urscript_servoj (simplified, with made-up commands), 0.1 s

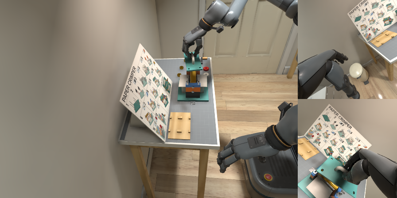R joints 95 73 -83 119 71 -66 68, 601 -119 1022, 0 0 -100, 99 11 0, 7, tips 17 35 123, 24 58 124, 6 58 125, -14 43 56. L joints -25 87 38 105 -92 67 -172, 479 427 998, 0 0 -100, -100 -1 0, 96, tips 17 13 122, 29 -106 123, 6 -107 125, -18 -107 121. Torso joints 568. Base. Camera 643 778 1609, 17 -70 -69, -99 -10 -14
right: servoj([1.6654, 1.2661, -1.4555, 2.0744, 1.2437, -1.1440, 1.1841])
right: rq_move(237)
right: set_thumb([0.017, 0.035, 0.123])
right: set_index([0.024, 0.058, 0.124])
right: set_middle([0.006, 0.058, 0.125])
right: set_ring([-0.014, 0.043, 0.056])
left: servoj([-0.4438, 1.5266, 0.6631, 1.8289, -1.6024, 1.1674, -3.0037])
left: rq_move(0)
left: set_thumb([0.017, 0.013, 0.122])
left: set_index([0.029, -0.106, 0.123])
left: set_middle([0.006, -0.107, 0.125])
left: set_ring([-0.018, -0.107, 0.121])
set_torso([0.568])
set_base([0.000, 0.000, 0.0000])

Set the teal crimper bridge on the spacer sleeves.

right: servoj([1.6434, 1.1920, -1.4884, 2.0712, 1.1459, -1.2130, 1.3813])
right: rq_move(255)
right: set_thumb([0.019, 0.049, 0.119])
right: set_index([0.024, 0.050, 0.122])
right: set_middle([0.006, 0.050, 0.121])
right: set_ring([-0.013, 0.043, 0.056])
left: servoj([-0.4445, 1.5255, 0.6658, 1.8308, -1.6029, 1.1693, -3.0029])
set_base([0.000, 0.000, -0.0001])
